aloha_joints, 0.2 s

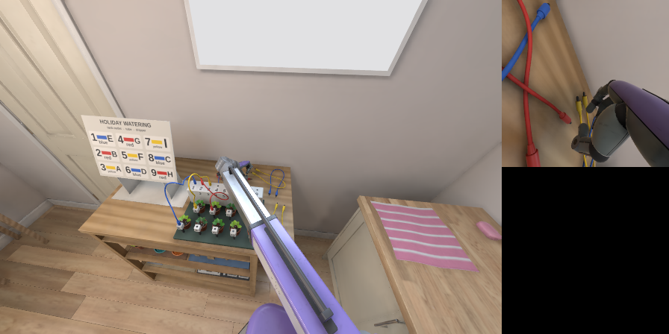R joints -44 84 279 -51 -73 37, 722 438 948, 10 -57 -82, 99 11 4, 7, tips 17 30 104, 18 66 105, 7 37 87, -9 31 78, -18 32 70. Torso joints 700. Base. Head 18 43. Camera 35 199 1686, 70 23 -68, 31 -95 0
[-0.768, 1.463, 0.279, -0.888, -1.280, 0.641, 0.07, 0.017, 0.030, 0.104, 0.018, 0.066, 0.105, 0.007, 0.037, 0.087, -0.009, 0.031, 0.078, -0.018, 0.032, 0.070, 0.700, 0.000, 0.000, 0.000, 0.320, 0.744]

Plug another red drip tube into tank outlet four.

[-0.766, 1.442, 0.277, -0.890, -1.246, 0.639, 0.07, 0.017, 0.030, 0.104, 0.017, 0.066, 0.104, 0.006, 0.036, 0.086, -0.009, 0.031, 0.078, -0.018, 0.032, 0.071, 0.700, 0.000, 0.000, 0.000, 0.320, 0.744]
